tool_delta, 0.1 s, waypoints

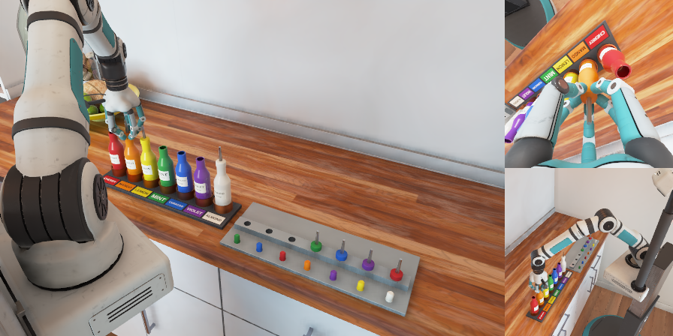R -383 598 1063, 0 100 1, 47 0 88, 21, tips 0 -18 146, 17 -6 146, 11 15 145, -11 15 145, -18 -6 146. Base. Camera 774, -1 57 82, 100 1 0

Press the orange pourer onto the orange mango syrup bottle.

R498498517500499499486t500519488i473509481m483477481r515478483l527509481 B500500500
